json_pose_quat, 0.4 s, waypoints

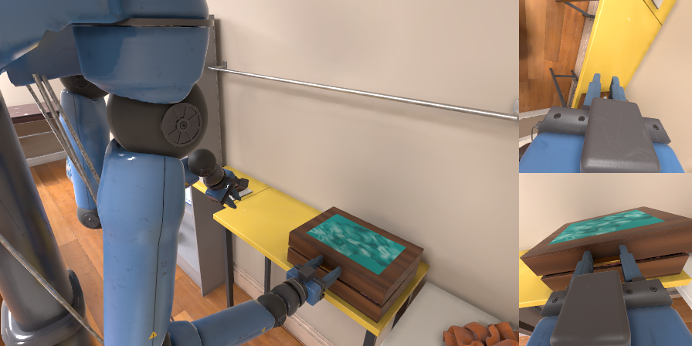R 499 -182 93, 100 8 -4, 8 -100 -1, 50. L 401 141 185, 54 19 -82, 78 27 57, 20. Base. Camera -39 -566 693, 55 71 -44, 79 -61 1
{"right": {"position": [0.499, -0.182, 0.093], "rotation": [0.032, -0.720, -0.028, -0.693], "gripper": 0.050}, "left": {"position": [0.401, 0.141, 0.185], "rotation": [0.171, 0.554, 0.778, 0.243], "gripper": 0.020}, "base": [0.000, 0.000, 0.000]}

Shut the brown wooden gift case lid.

{"right": {"position": [0.497, -0.183, 0.083], "rotation": [0.030, -0.713, -0.029, -0.700], "gripper": 0.045}, "left": {"position": [0.401, 0.141, 0.184]}}
